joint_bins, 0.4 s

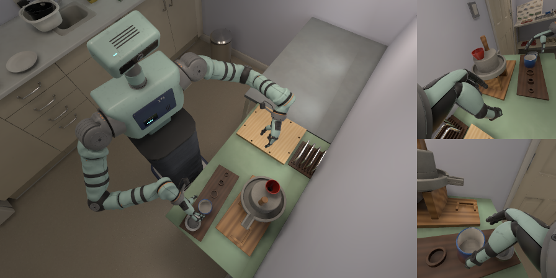R joints 24 40 -45 120 30 -80 121, 446 -110 890, 21 50 -84, 93 -38 0, 81, tips 13 -10 103, 18 86 105, 4 90 105. L joints 22 57 0 103 117 -95 27, 445 304 1022, -21 -35 -91, -86 51 0, 34, tips 13 -7 104, 13 -71 105, 6 -36 62. Torso joints 305. Base. Camera 596 -139 1876, -35 27 -90, 67 74 -4

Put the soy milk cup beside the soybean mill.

126 127 126 126 123 132 127 255 128 128 128 128 128 128 128 128 128 128 128 128 128 128 128 128 107 128 128 128 128 128 128 128 128 128 128 128 128 128
